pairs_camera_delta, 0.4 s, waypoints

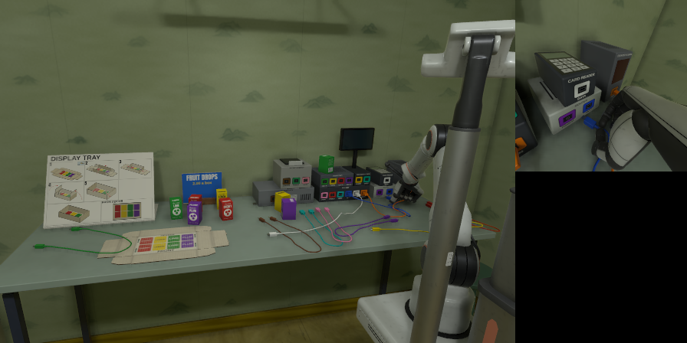R 692 153 1586, -25 77 58, 76 -22 61, 0, tips 25 53 154, 26 78 156, 9 62 100, -14 57 89, -30 56 81. Base. Camera 1391, 1 -96 -27

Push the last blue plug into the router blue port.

position x=-5 y=+0 z=+3 rotation rx=-0.2 ry=+8.0 rz=+2.4 grip=+21 thumb thumb_x=+0 thumb_y=-17 thumb_z=+1 index index_x=-3 index_y=+15 index_z=+1 middle middle_x=+0 middle_y=+0 middle_z=+4 ring ring_x=+0 ring_y=+0 ring_z=+5 little little_x=+1 little_y=-1 little_z=+4 | base forward=+0 left=+0 turn_left=+0.0
